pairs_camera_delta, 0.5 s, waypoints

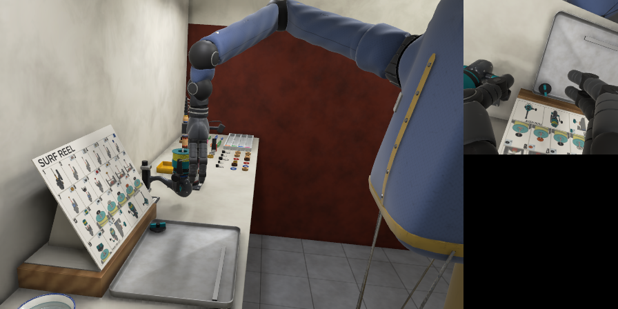R -116 51 1173, -7 96 27, 16 28 -95, 90, tips 0 -57 176, 15 55 178, -15 55 178. Base. Camera 578, 7 -96 -27

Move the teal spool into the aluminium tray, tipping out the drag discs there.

position x=+55 y=-93 z=+47 rotation rx=-0.6 ry=+9.4 rz=+2.2 grip=+1 thumb thumb_x=+0 thumb_y=+0 thumb_z=+0 index index_x=+0 index_y=+0 index_z=+0 middle middle_x=+0 middle_y=+0 middle_z=+0 | base forward=+0 left=+1 turn_left=+0.0
